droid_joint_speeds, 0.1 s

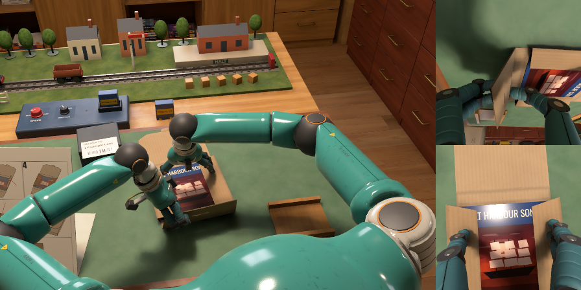R joints 103 31 -75 73 -115 80 -19, 635 -25 32, 34 -7 -94, -8 -100 4, 126, tips 0 -75 145, 12 74 147, -12 75 147. L joints 86 54 -58 109 -93 72 68, 472 37 58, 2 -41 -91, 100 -4 4, 15, tips 0 11 130, 12 -19 131, -12 -23 131. Torso joints 412. Base. Camera -270 212 920, 72 -26 -65, -35 -94 0

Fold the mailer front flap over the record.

[0.00, 0.00, 0.00, 0.00, 0.00, 0.00, 0.00, 0.00, 0.000, 0.000, 0.000, 0.000, 0.000, 0.000, 0.000, 0.000, 0.000, -0.01, 0.01, 0.01, 0.02, 0.02, 0.00, 0.00, 0.90, 0.000, 0.000, 0.000, 0.000, 0.000, 0.000, 0.000, 0.000, 0.000, 0.000, 0.000, 0.000, 0.00]
